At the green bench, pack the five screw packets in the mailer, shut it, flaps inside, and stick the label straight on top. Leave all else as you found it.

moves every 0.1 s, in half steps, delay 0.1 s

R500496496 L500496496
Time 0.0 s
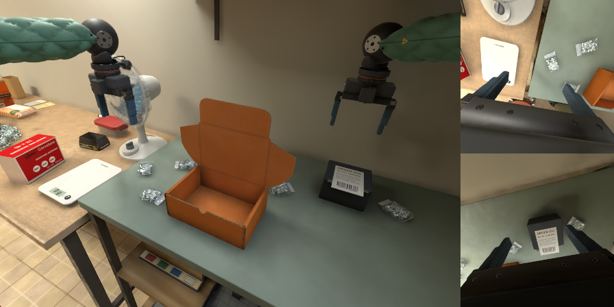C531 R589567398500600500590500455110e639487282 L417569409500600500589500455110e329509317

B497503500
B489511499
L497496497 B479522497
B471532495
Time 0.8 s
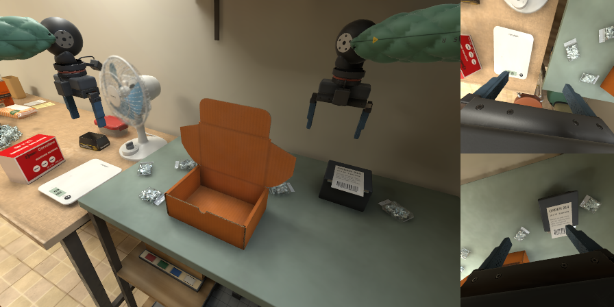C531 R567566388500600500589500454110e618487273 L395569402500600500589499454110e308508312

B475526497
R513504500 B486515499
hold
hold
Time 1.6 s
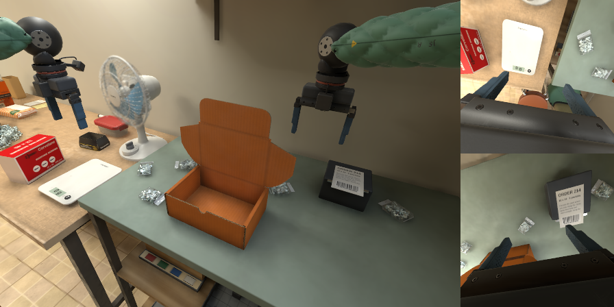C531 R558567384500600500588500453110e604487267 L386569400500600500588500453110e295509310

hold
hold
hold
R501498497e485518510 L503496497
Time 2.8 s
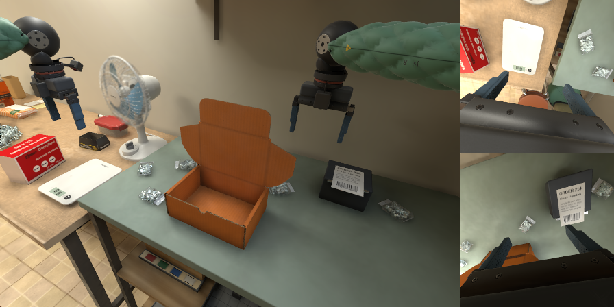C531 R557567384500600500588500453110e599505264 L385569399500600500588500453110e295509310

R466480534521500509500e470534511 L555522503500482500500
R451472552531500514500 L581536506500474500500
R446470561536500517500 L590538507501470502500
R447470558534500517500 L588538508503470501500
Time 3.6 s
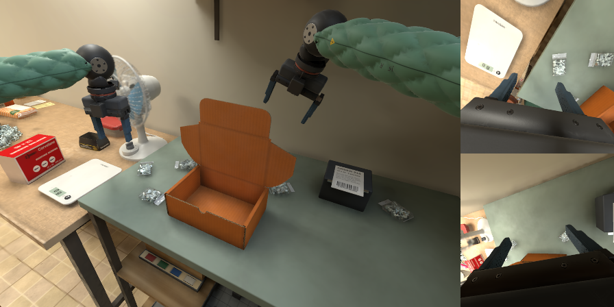C531 R536556407479589541584538462110e590518264 L418585403500600500599500490078e324537318

R444464557536500517500 L588540506500472500500
R444464557537500518500 L569528507503476501500
R446464556535500519500 L532512501
R446462554534500517500 L506498498
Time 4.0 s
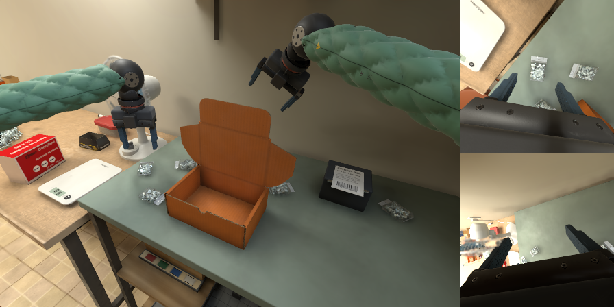C531 R526550418470574560579555472110e586523265 L432592405499600500600501505078e337545320

R445460552536500517500
R444462551536500517500e440532522
R447462554536500517500e435530526 L501496497
R447464554534500517500
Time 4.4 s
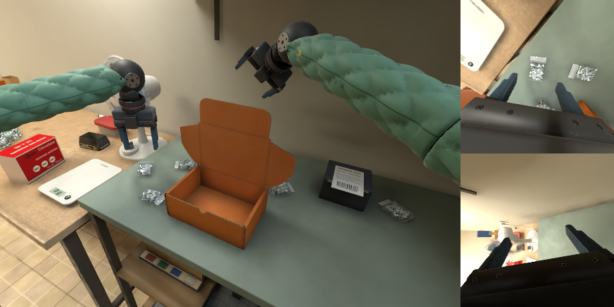C531 R514542430462553575572569488110e577529268 L431592405499600500600501505078e337546320

R449462553535502519500
R449460551537502518500
R445460552537500518500
R449462547533500515500
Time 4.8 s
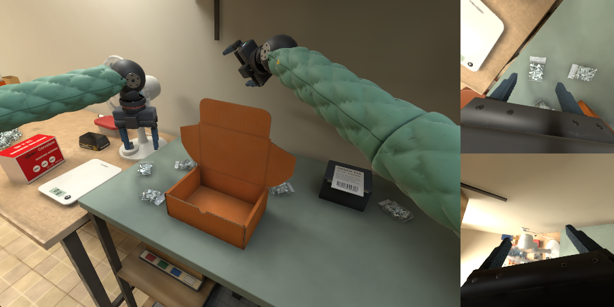C531 R504535442457528586562578506110e565534273 L432592405499600500600501505078e337546320

R456464536528500513500e451486540
R463468527526500512500e447494535
R473472519507502531500e445502529
R488484507479506563500e456506519
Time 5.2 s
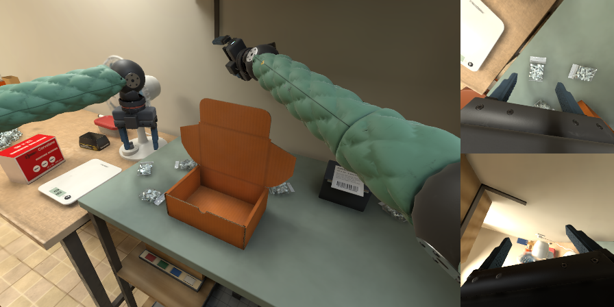C531 R494529452454505589549585520110e554534280 L432592405499600500600501505078e337546320

R499490496460506587500e463510509
R501494491452504595500e464512507
R499494492451504597500
R498494494453504597500
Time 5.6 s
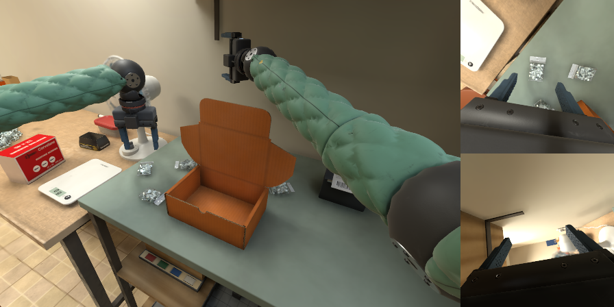C531 R494528452455504589493599492110e551536280 L432592405499600500600501505078e337546320

R498494494452504595500
R500494494452504595500e458514507
R500494494451506597500
R500496494451506597500
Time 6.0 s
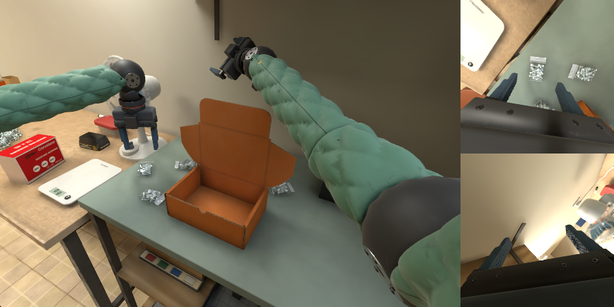C531 R494529452455504589432563463110e546539279 L432592405499600500600501505078e337546320

R500492496452504595500
R498494494456504589500e461504510
R500494496456504589500
R502496495454504594500
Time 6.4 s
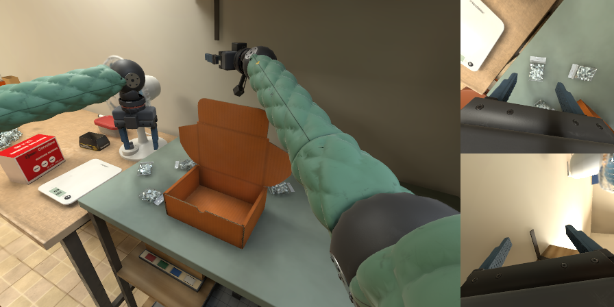C531 R494528452455504589411491455110e539544278 L432592405499600500600501505078e337546320

R499496496452504595500
R500498496452504595500
R499496496452504595500e440506512
R500498496452504595500
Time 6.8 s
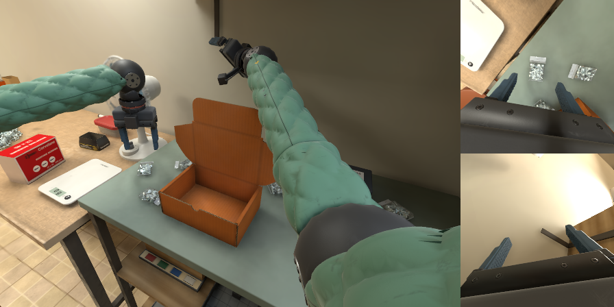C531 R494528452455503589442423473110e530547278 L432592405499600500600501505078e338546320

R499498496451504597500
R501500497452504595500
R499502496452504595500e438494512
R499500496452504590500e462492512
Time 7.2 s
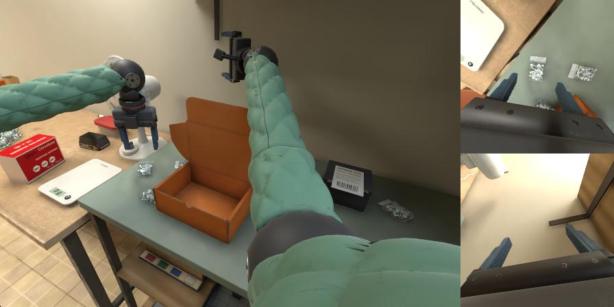C531 R494528452455503589508401507110e519550278 L432592405499600500600501505078e338546320

R499500496455504587500e481490513
R503498497454504590500e499488513
R500498496455504587500e504488511
R503498497455504585500e502488512
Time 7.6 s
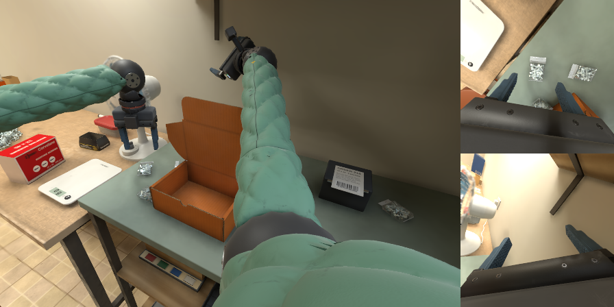C531 R494528452455503589566434536110e513550278 L432592405499600500600501505078e338546320

R503498497457504584500e502488512
R500496496456504589500e494486513
R500496496456504589500e499486513
R500496496457504586500e503486514
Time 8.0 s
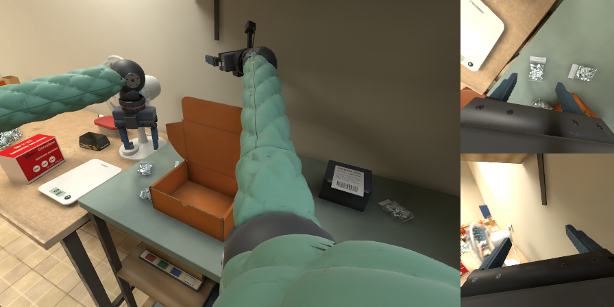C531 R494529452455504589589499545110e513550278 L432592405499600500600501505078e338546320

R500496496456504589500e505488513
R500494496455502587500e501486515
R502494495460502581500e497486514
R503494497475502552500
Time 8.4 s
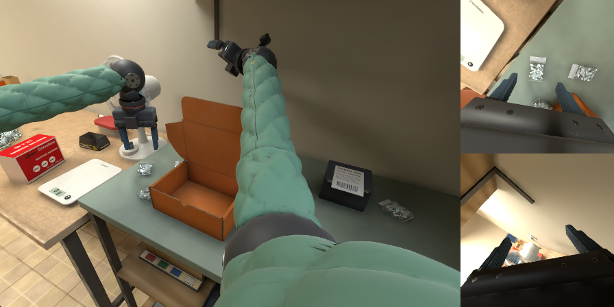C531 R494529452455504589569565532110e513550278 L432592405499600500600501505078e338546320

R500494496489502523500
hold
hold
hold
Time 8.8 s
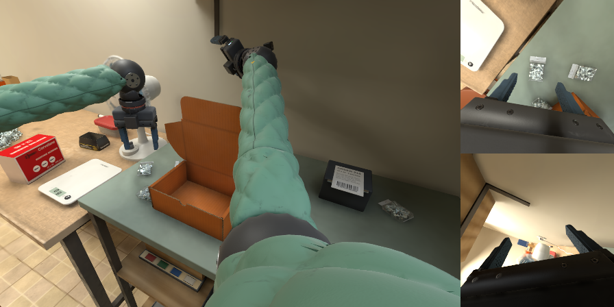C531 R494529452455504589557579525110e512550278 L432592405499600500600501505078e338546320

hold
hold
L500494496
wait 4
R499492496
R497488497503500501500e508484516 L500496496
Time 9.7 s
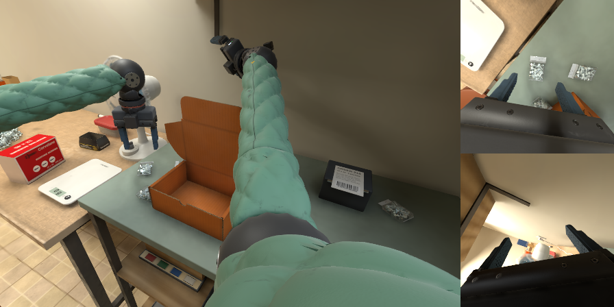C531 R494529452455504589557578525110e512550278 L432592405499600500600501505078e337546320

R495482498e511482517
R497478497505498502500e511482517
R495472498508498504500e509480518
R493470498507500506500e509480518
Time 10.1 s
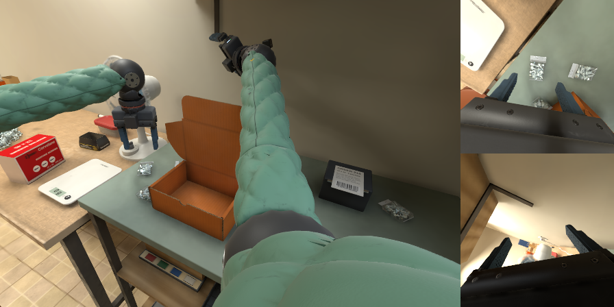C531 R493526452455501589556578527110e514550278 L432591404499600500600501505078e337546320

R489464500507500506500e511478519
R489460500508498505500e514478520
R489456500511498507500e514476520
R489452498510500509500e514476520
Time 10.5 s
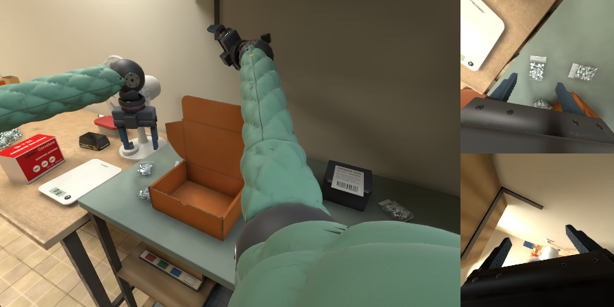C531 R491519453454494589552579532110e518548280 L431592404499600500600501505078e337546320

R489452498510500509500e514474520
R489452498510500509500e515474522
R489452498508500510500e515472522
R488452496509500512500e515472522
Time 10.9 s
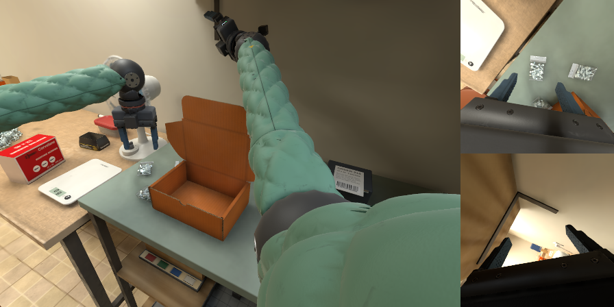C531 R488511454455485588547580537110e522546281 L432591404499600500600501505078e337546320

R489454498507502512500e515472522
R493456498505502513500e513472523
R493460498502502512500e508472522
R496464500502504512500e508470521
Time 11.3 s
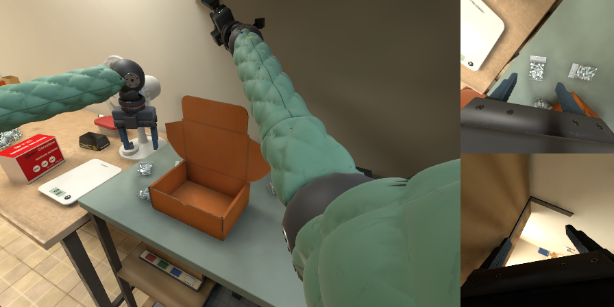C531 R486502455458478588540582540110e529541283 L432592404499600500600501505078e337546320

R497462503501504515500e506466523
R498460507497506516500e508462527
R502460510494508517500e512456532
R506462515487508518500e513448536
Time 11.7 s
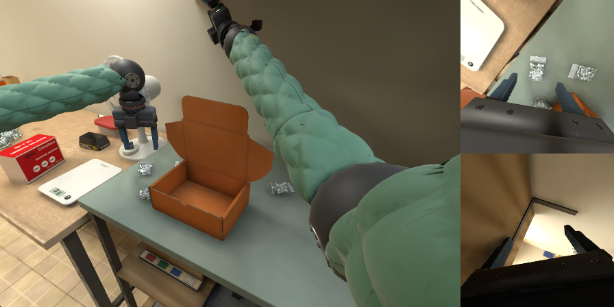C531 R484502454461474588535585540105e535539283 L432592405499600500600501505078e337546320

R510470520484510519500e516440537
R513480525480512520500e519436540
R518494532474514522500e524430542
R526512535468516523500
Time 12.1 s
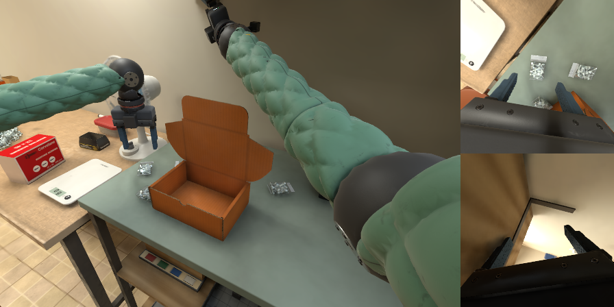C531 R484502454465476591532588535105e540536284 L431591404500600500600500505078e337546320

R529532532462516518500e539422541
R523554515463514514500e536436529
R521566499465512509500e530452519
R524570491463512505500e529456515
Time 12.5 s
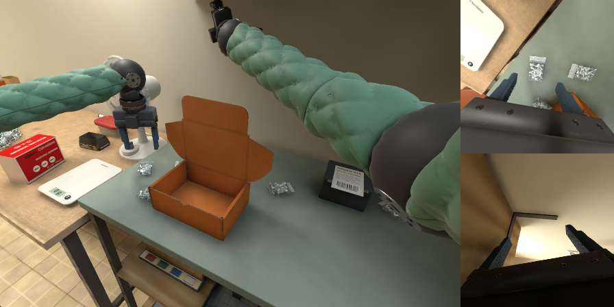C531 R489509460476493597524596513110e549525288 L432592405499600500600501505078e338546320

R526574484465510502500e526456518
R532582482462510501500e525456514
R537588478460510500500e523454515
R539592473459508498500
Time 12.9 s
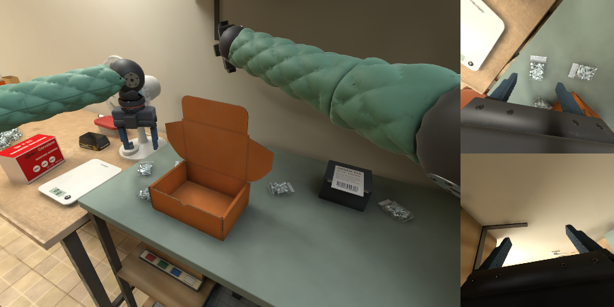C531 R495526458484518597522596485110e558518289 L431591404500600500600500505078e337546320

R542592463458506496500
R545592455458506496500e521456511
R547590448456508497500e517458511
R549586441456506495500e515458512
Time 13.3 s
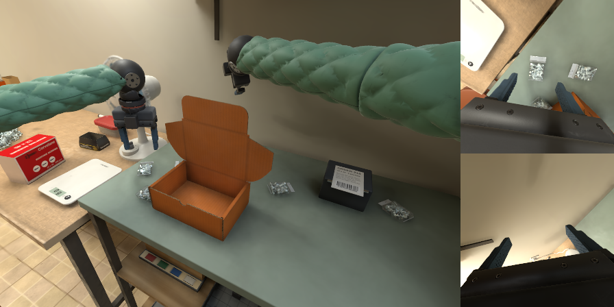C531 R504547451491546588522587457110e566511288 L432592404499600500600501505078e337546320

R548584435456504495500e514462510
R551580430456504497500e513462512
R550572428457504499500e510468509
R549564426459504498500e507472508
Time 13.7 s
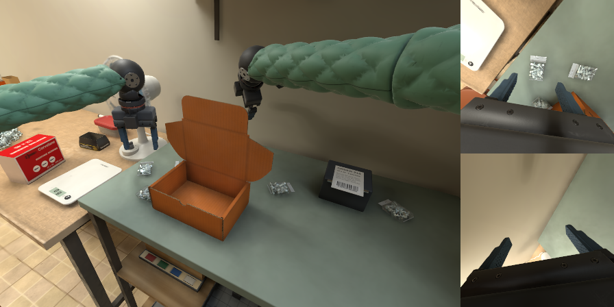C531 R515566438496572570522569431110e573503288 L431592404499600500600501505078e337546320

R550560422459504498500e507474506
R546552423460502500500e503478507
R544544422462502501500e503480507
R542538425465502502500e502484506 L499496498
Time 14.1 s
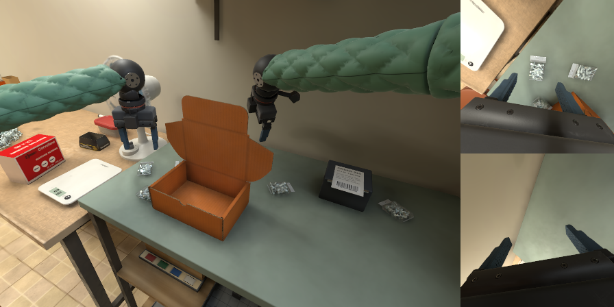C531 R525580423498589546520545413110e579496286 L432591404499600500600501505078e337546320

R539530428467502502500e500482506
R535526427467502504500e498488507
R533520432469502503500e497492503
R530516438472502504500e495492504
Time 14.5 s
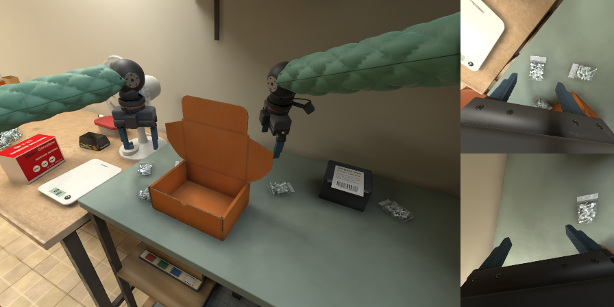C531 R534587407497597523518523404110e584490285 L431592404499600500600501505078e337546320

R525512442476500505500e494496507
R523508447478500504500e494494507
R521504452480502503500e492498507
R519502459482502504500e491502505
